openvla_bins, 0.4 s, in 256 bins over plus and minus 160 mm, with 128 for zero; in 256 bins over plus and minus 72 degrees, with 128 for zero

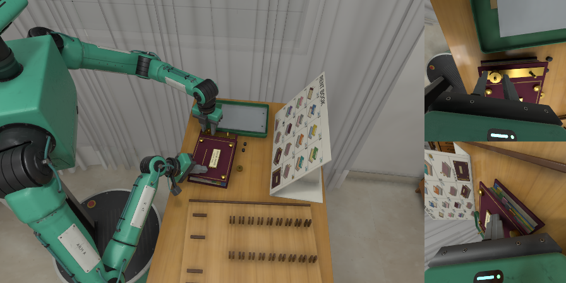R -33 105 1135, 78 10 62, -51 69 52, 0. L -15 -48 1244, 4 63 78, 89 33 -32, 33. Base. Camera 1014, -3 -63 -78

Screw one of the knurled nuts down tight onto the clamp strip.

128 128 128 128 128 128 0 128 128 128 125 84 74 0 128 128 128
